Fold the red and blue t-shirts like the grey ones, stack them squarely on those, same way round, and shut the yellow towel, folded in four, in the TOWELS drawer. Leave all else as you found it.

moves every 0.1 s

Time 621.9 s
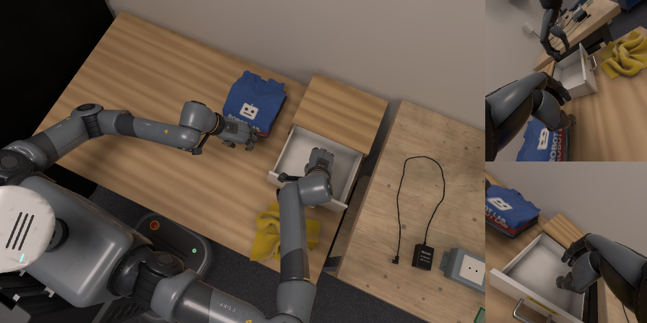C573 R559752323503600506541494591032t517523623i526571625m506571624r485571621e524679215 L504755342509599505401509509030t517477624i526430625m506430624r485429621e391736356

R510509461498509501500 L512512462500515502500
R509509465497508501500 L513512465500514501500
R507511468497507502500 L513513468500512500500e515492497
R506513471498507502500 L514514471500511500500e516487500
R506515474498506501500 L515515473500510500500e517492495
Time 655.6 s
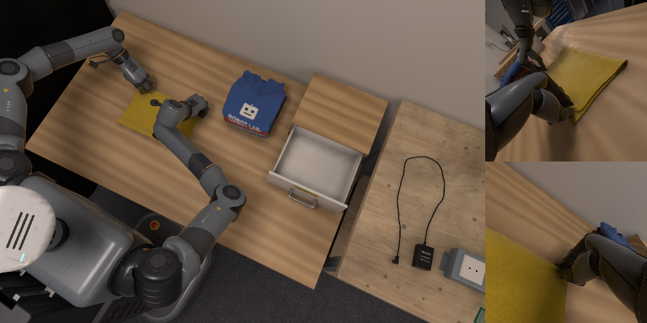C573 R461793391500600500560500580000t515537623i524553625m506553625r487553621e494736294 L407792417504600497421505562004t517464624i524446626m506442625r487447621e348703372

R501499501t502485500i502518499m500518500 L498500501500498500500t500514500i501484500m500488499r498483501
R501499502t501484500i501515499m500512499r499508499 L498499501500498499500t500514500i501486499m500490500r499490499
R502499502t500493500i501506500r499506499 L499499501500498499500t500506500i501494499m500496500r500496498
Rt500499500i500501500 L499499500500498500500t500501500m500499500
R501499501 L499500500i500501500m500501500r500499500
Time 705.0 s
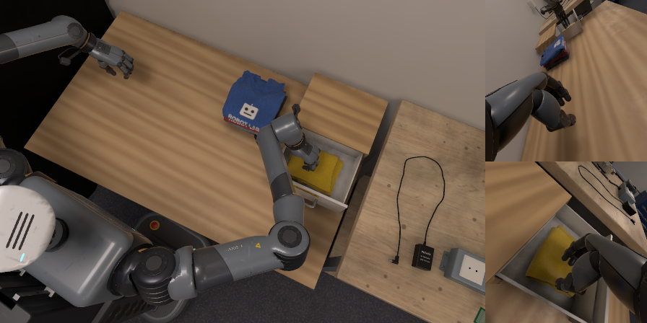C573 R555775343485599507590516459039t517519623i526574625m506574625r485574621e531698262 L397761416500600500401500512028t517476623i526431624m506431624r485431621e322679358

R497470498498495496500
R497469496498494495500
R497470495498492494500e501483490
R497474493498490494500
R497477491498489495500
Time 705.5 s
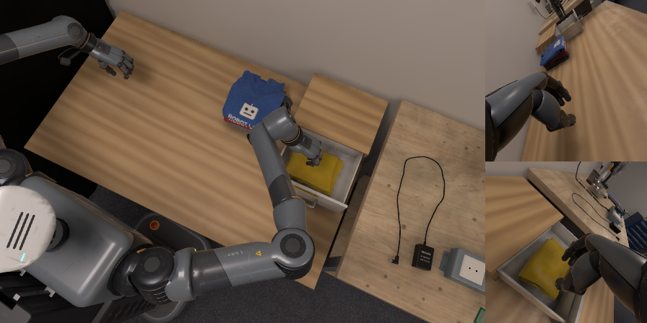C573 R554759340495600502596506472039t517519623i526574625m506574625r485574621e532690257 L397761416500600500401500513028t517476623i526431624m506431624r485431621e322679358

R498481491498491496500
R498485492499493497500
R498492495499496498500
hold
hold
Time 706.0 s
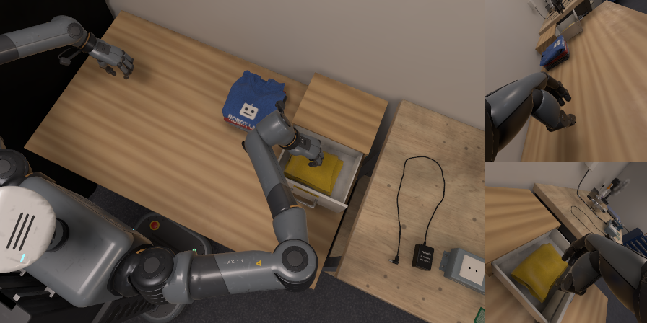C573 R553752336500600500598500482039t517519623i526574625m506574625r485574621e533687251 L397761415500600500401500513028t517476623i526431624m506431624r485431621e322679358

hold
R499500496499496499500
R498499491499493498500
R497500489498492498500
R497500489498491498500
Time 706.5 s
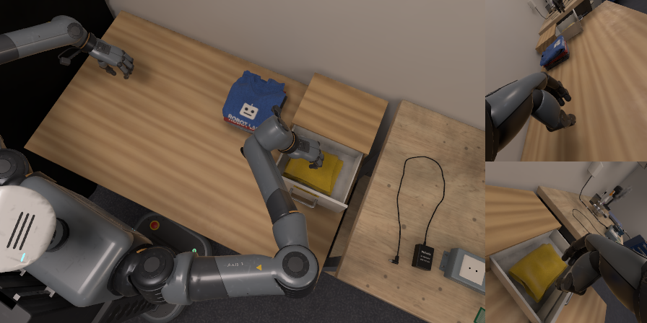C573 R552752334503600498600497491039t517519623i526574625m506574625r485575621e533686248 L397761416500600500401500512028t517476623i526431624m506431624r485431621e322679358

R497501488498490498500
R496500487497489498500
R496500486497488497500
R496500484497487497500
R496500482496486497500
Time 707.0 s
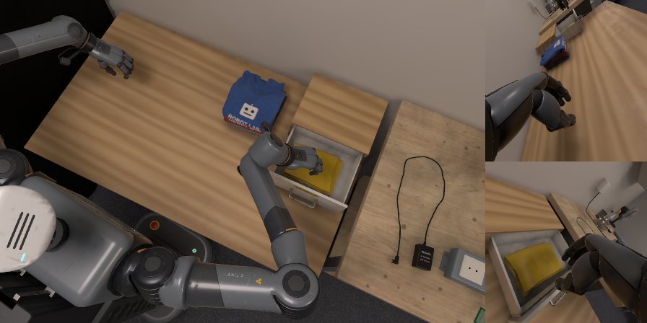C573 R550752326509599494599492513039t517519623i526574625m506574625r485575621e532684237 L397761416500600500401500512028t517476623i526431624m506431624r485431621e322679358

R496500482496485496500
R496501480497485495500
R496503478499485494500
R496506477500485493500
R495509476500484492500
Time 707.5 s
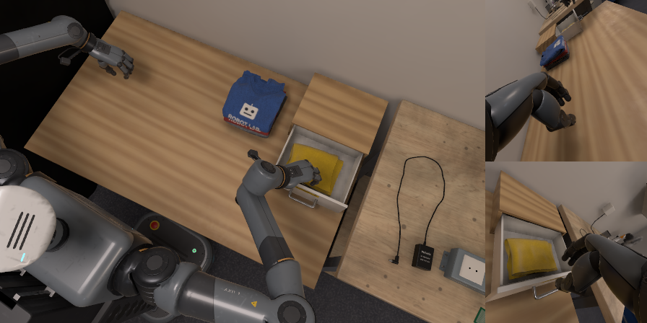C573 R549753316520598493591484538039t517519623i526574625m506574625r485575621e528679222 L397761416500600500401500513028t517476623i526431624m506431624r485431621e322679358

R496512477500484492500
R497514478500485492500
R498516479500485492500
R499517481501486493500
R501518484502488493500
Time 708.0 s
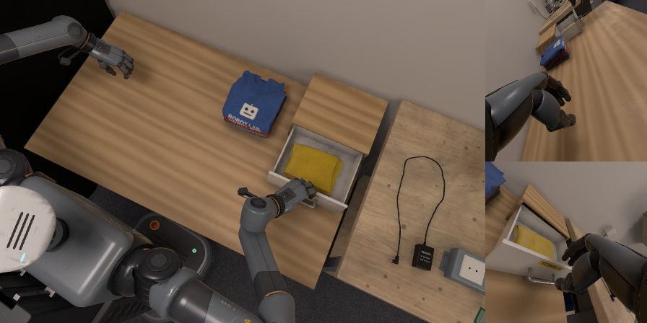C573 R547760304536593501572471563039t517519623i526574625m506574625r485575621e521675210 L397761416500600500401500513028t517476623i526431624m506431624r485431621e322679358

R503519485503489493500
R503522487504490493500
R503524489504491494500
R502523494504492495500
R502522498503493495500
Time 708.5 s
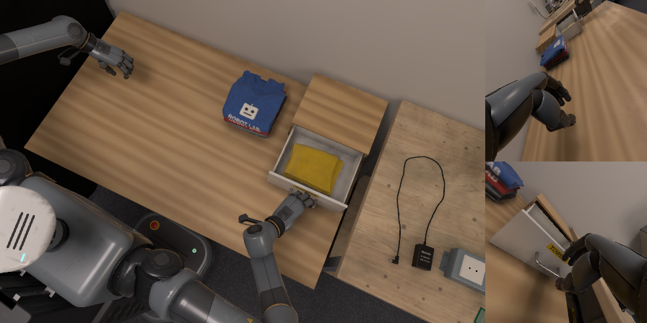C573 R549773297547587516553458573039t517519623i526574625m506574625r485575621e522678210 L397761415500600500401500512028t517476623i526431624m506431624r485431621e322679358

R502521504503494496500
R503519507502495497500
R503511506
hold
hold
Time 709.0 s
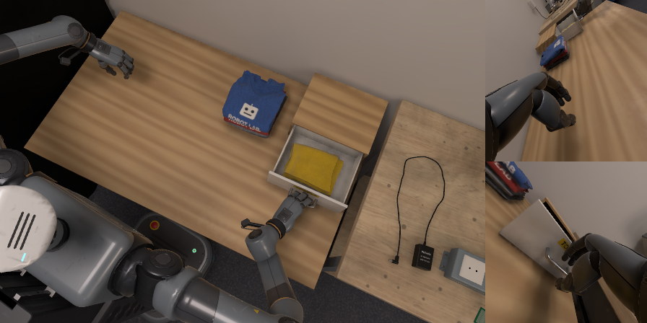C573 R551781300550584522546453576039t517519623i526574625m506574625r485575621e525684214 L397761416500600500401500512028t517476623i526431624m506431624r485431621e322679358

hold
hold
R501500502
R502500504
R503500505
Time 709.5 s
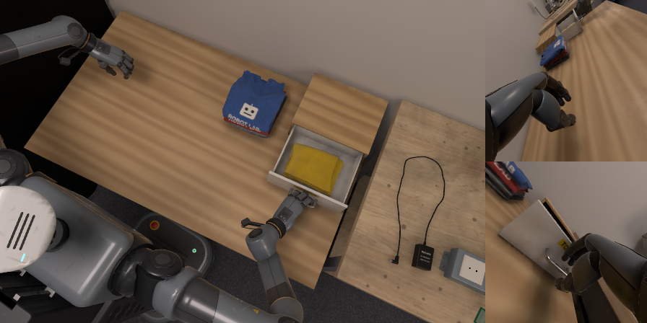C573 R551781301550584522546453576039t517519623i526574625m506574625r485575621e525685214 L397761416500600500401500512028t517476623i526431624m506431624r485431621e322679358

R503500506e503500506
R503500508
R504499509
R505500511
R507500514m500501500
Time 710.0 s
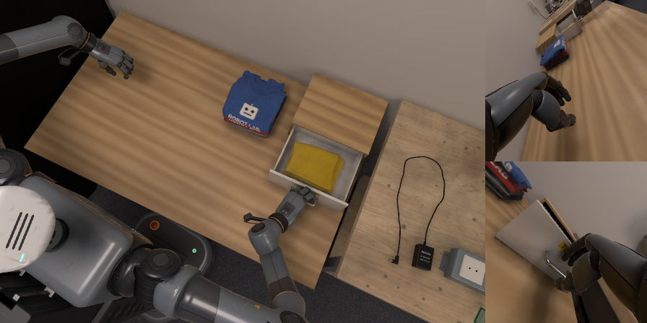C573 R553780305550584522546453576038t517519623i526574625m506573625r485575621e527686217 L397761415500600500401500513028t517476623i526431624m506431624r485431621e322679358

R508500516
R509500518m500502500
R509500520
R510500521
R510500523
